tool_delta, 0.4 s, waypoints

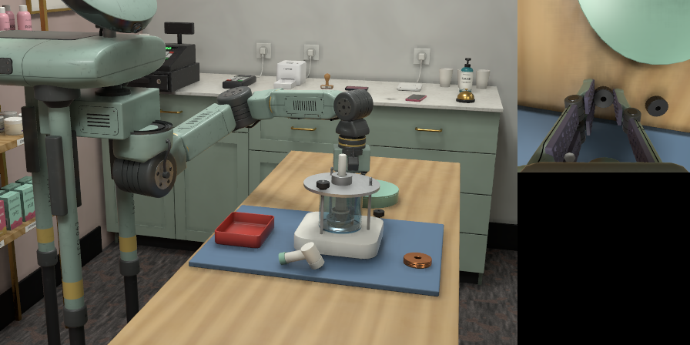R 220 543 1584, 0 100 0, 100 0 -8, 23. Base. Camera 564, 0 28 96, 100 0 0

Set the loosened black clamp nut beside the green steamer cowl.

R500500501500500500515 B500500500
